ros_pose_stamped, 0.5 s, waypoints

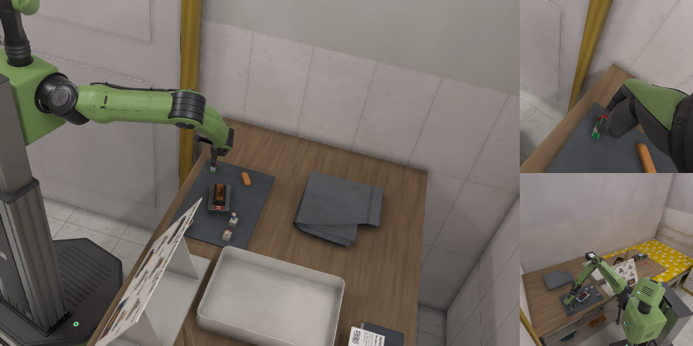R 457 -400 51, -7 13 -99, 92 39 -1, 10, tips 15 28 124, 15 63 126, 7 44 66, -10 42 59. Camera -732 -1205 1312, 66 34 -67, 54 -83 11
pose: {position: {x: 0.4568, y: -0.4004, z: 0.0509}, orientation: {x: -0.550, y: -0.832, z: -0.036, w: 0.065}}
gripper: {position: 0.0099}
thumb: {thumb_x: 0.0152, thumb_y: 0.0285, thumb_z: 0.1244}
index: {index_x: 0.0155, index_y: 0.0630, index_z: 0.1258}
middle: {middle_x: 0.0069, middle_y: 0.0437, middle_z: 0.0663}
ring: {ring_x: -0.0098, ring_y: 0.0422, ring_z: 0.0591}

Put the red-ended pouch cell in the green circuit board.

pose: {position: {x: 0.4549, y: -0.4011, z: 0.0502}, orientation: {x: -0.541, y: -0.838, z: -0.031, w: 0.066}}
gripper: {position: 0.0000}
thumb: {thumb_x: 0.0160, thumb_y: 0.0351, thumb_z: 0.1231}
index: {index_x: 0.0162, index_y: 0.0571, index_z: 0.1244}
middle: {middle_x: 0.0068, middle_y: 0.0436, middle_z: 0.0669}
ring: {ring_x: -0.0098, ring_y: 0.0422, ring_z: 0.0590}
